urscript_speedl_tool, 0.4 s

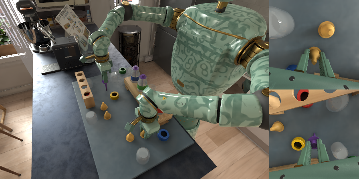R -142 475 570, 0 100 -1, -45 1 89, 16. L 61 545 299, 0 100 0, -45 0 89, 25. Base. Camera 572, 2 69 72, 100 -3 0

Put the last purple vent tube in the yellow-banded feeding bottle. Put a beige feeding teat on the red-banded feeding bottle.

speedl(in_tool([-0.085, -0.098, -0.130, 0.00, 0.00, 0.00]), a=5) # right
rq_move(239) # right
speedl(in_tool([0.000, 0.000, 0.000, 0.00, 0.00, 0.00]), a=5) # left
rq_move(226) # left
set_base([0.000, 0.000, 0.000])
